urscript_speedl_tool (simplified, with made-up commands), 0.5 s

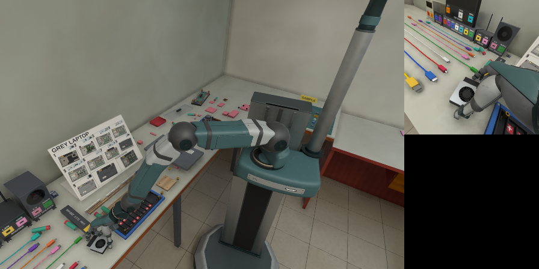R -373 918 493, -12 91 -40, -96 0 28, 61, tips 15 -5 124, 15 99 125, 6 44 75. Base. Camera 1737, 3 58 81, 100 -5 0

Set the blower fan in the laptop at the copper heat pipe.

speedl(in_tool([0.000, 0.000, 0.000, 0.00, 0.00, 0.00]), a=5)
rq_move(160)
set_thumb([0.000, 0.026, 0.003])
set_index([0.000, -0.027, 0.003])
set_middle([0.000, 0.000, -0.004])
set_base([0.000, 0.000, 0.000])
